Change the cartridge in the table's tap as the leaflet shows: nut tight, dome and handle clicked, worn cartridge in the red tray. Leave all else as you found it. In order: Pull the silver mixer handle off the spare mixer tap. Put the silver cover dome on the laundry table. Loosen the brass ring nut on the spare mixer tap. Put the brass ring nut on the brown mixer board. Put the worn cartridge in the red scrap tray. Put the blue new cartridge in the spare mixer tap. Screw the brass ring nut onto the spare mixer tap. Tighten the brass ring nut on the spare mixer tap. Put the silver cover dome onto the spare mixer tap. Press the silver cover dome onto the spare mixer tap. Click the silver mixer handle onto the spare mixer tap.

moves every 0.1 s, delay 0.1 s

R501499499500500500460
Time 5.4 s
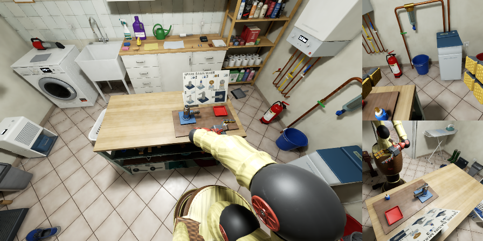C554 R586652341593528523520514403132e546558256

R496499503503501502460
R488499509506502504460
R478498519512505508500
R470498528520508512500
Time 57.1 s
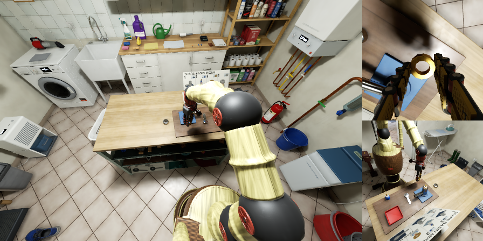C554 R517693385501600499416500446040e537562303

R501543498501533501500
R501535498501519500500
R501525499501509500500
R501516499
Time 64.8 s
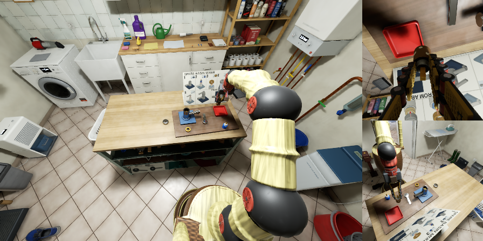C554 R582670424504594533401499515022e563561307

R520529501501504499500
R508522499501502499500
R501510498
hold
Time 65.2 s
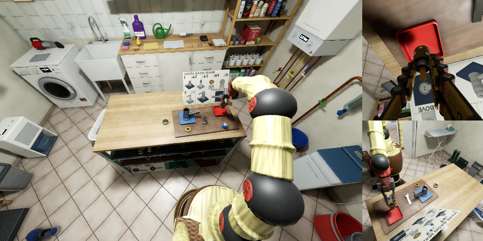C554 R589682424507594533402500520022e565566310

hold
hold
hold
hold
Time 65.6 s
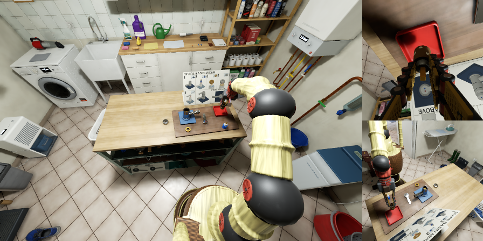C554 R589682425507594533402500520022e566566311

R504512505
R506526510500501501500
R507536511
R506535508500500500500
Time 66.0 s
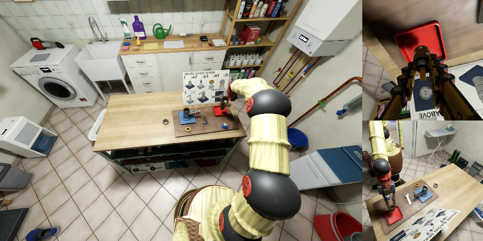C554 R591690428506594533402499521022e568573317

R503527502
R501517499
R501509498
R501506498
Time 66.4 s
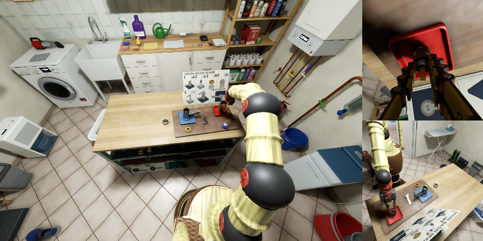C554 R592701429507594532402500520022e568578320

hold
hold
R500502499500500500524
hold
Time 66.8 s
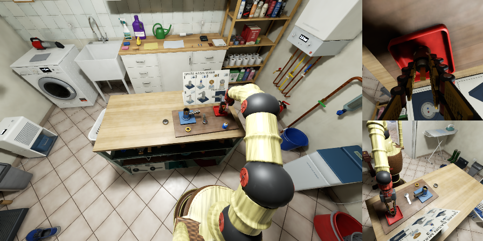C554 R592702430507594533402500520022e568578321

hold
hold
hold
hold
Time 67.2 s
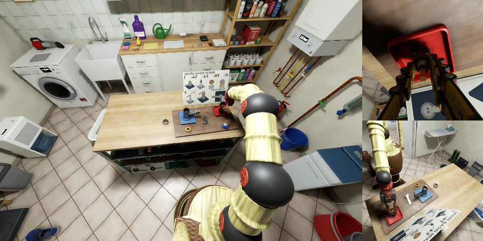C554 R592703430507594533402500520032e568579321

R501498498
hold
R501495498
R500484498
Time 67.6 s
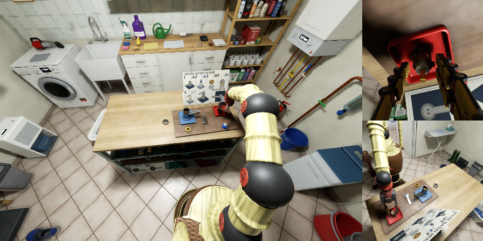C554 R592703429507594533402500520046e568578320

R500470497499500501500
R501462488497500501500
R502464475494501501500
R502476462490502502500
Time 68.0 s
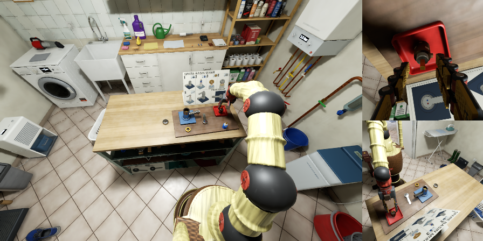C554 R592691426506595530402500521046e568570314

R502489454488502503500
R502498450486503503500
R502500450486503503500
R501500454488502503500
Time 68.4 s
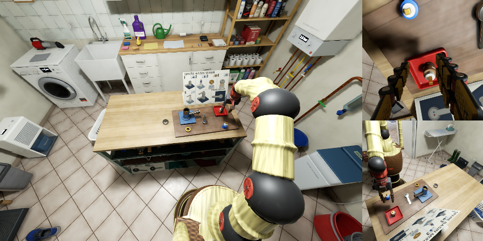C554 R592687407503599514403500524046e568564309

R501500459490502502500
R501500468493501502500
R501501478495501501500
R501501488
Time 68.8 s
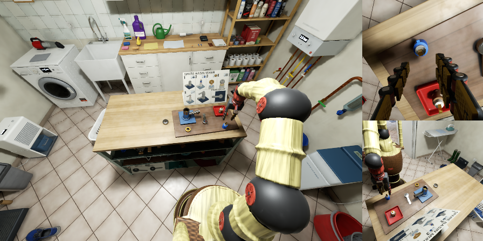C554 R592687392500600502403500526046e569561305

hold
R500499499
hold
hold
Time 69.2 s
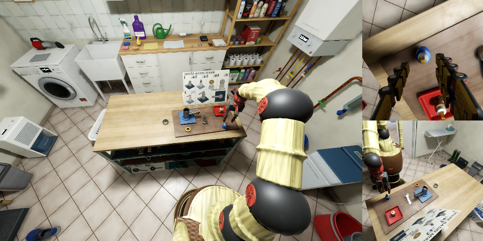C554 R592688390500600500404500527046e569561305

hold
R500498498
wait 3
R501512501
R501526502
